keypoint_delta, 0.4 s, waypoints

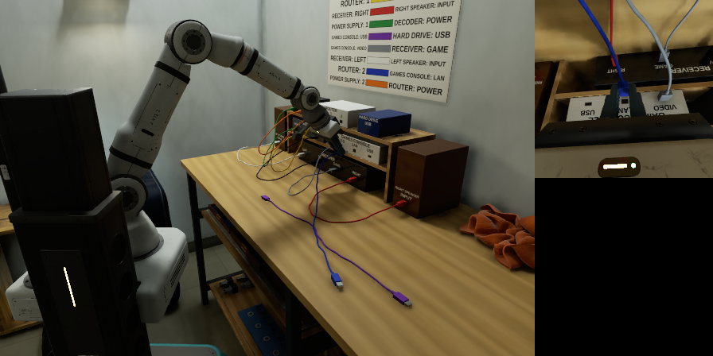R 223 351 1147, 53 81 25, -44 0 90, 14. Base. Camera 491, -1 36 93, 100 3 0

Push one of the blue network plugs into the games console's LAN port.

R503500502495501512507501488
